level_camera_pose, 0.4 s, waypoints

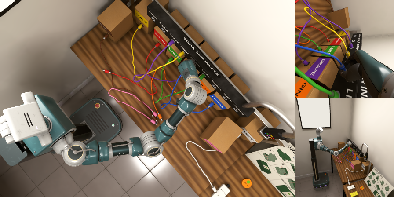R 218 1058 249, 48 76 44, -66 -1 75, 3, tips 17 34 124, 16 60 125, 6 45 63, -10 43 56, -22 41 51. Base. Camera 1338, 1 100 9, 100 -1 0
R555764312548576544434499575003t500500500i500500500m500500500r500500500l500500500 B500500500

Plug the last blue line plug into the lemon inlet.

R554765312549576544434499575006t500498500i500502500r500499500
